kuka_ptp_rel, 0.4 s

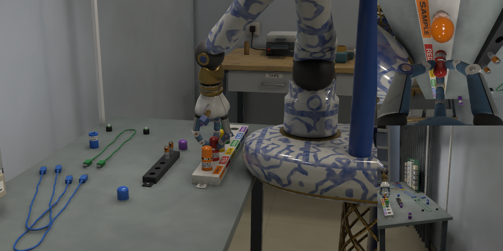R joints -96 35 -79 143 36 39 18, 306 70 76, 1 -23 -97, 87 -48 12, 22, tips 0 -19 145, 16 10 145, -17 10 146. Torso joints 508. Base. Camera 16 1306 489, 27 -92 -28, -96 -27 -2

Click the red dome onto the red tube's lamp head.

PTP_REL {A1 2.58, A2 0.29, A3 2.85, A4 0.24, A5 1.43, A6 -1.67, A7 -1.10}
GRIP(20.1)
SET_thumb({thumb_x 0.0, thumb_y 17.5, thumb_z -13.9})
SET_index({index_x -19.5, index_y -11.1, index_z -21.6})
SET_middle({middle_x 21.1, middle_y -11.5, middle_z -22.5})
